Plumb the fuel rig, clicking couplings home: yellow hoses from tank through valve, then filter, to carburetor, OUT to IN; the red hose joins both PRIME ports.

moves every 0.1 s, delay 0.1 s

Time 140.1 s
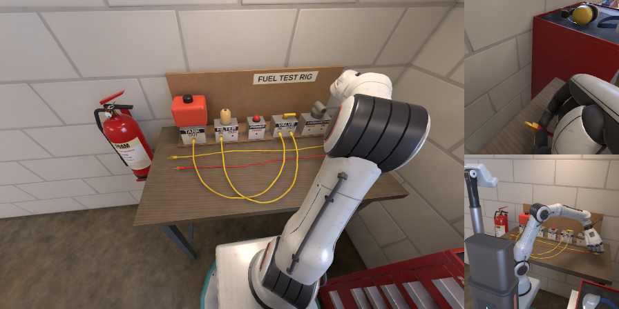C547 R637616380535588533549513414000t524553654i526578656m509563590r486558580l469559573e548538296

R473475500503478501500t505527485i506475483r499502499
R469481502502477501500
R466487503501477502500t505528484i506473482
R465493504501477502500
R464499505501477502500
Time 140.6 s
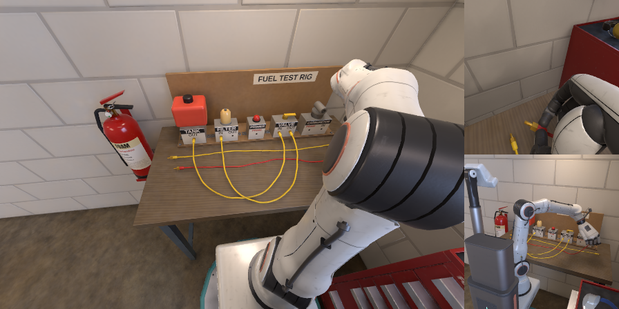C547 R621604382516586548581516443000t525554654i526579656m509564589r485561579l469559572e536531274

R464505507501477502500
R467511509500477502500
R471517512500477502500
R477523514500477502500
R482529515500477502500
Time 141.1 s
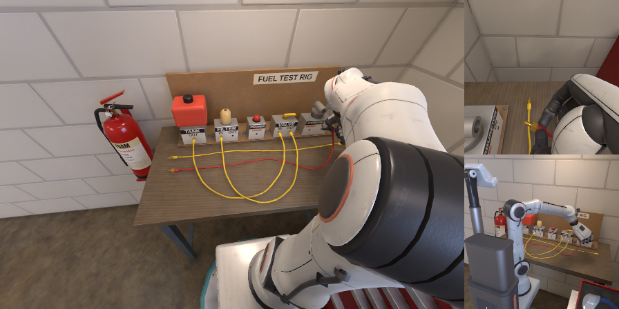C547 R601608386492587550597518483000t525554654i526578656m509564589r485561579l469559572e531531263

R488534516500477501500
R494530515500482501500
R497524511500491501500
R499515506500498500500
R500507502
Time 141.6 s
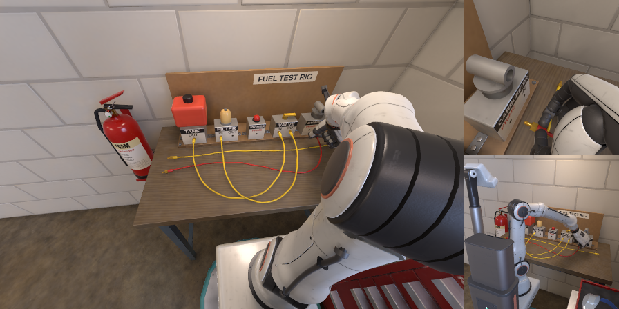C547 R594623394475587543597520516000t525554654i526578656m509564589r485561579l469559572e534531269

R501501500500501500500t504526485i506475483
Rt504522488i505478486m500501498r500501498l500501499
R500500500t503518491i504482489m500501497r500501497l500501498
Rt502514494i503486492r500502498
Rt502512494i503487493m500500499l501500500
